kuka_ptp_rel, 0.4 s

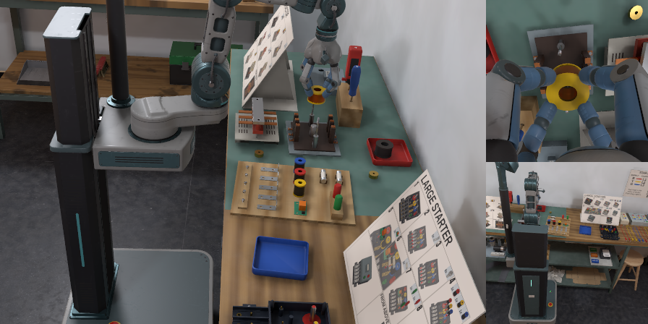R joints -14 12 0 105 0 76 -125, 540 53 202, -1 0 -100, -61 79 1, 45, tips 0 -31 157, 33 0 157, 0 33 158, -32 0 157. Torso joints 579. Base. Camera 216 -1570 1017, 6 83 -55, 100 -3 6

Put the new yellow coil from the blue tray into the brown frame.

PTP_REL {A1 -2.10, A2 -2.54, A3 4.09, A4 1.44, A5 0.53, A6 -5.33, A7 -0.49}
GRIP(30.9)
